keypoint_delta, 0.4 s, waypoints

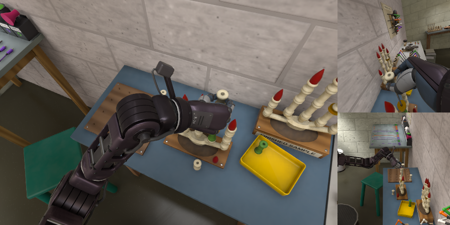R 85 377 249, 39 57 72, 88 0 -48, 6, tips 13 25 105, 13 50 105, 6 37 55, -8 34 50, -18 34 45. Base. Camera 672, -7 86 51, 100 8 0

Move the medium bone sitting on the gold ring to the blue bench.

R490507472505502495495502501t501506499i501494498m500500500r500499500l500500500 B500500500
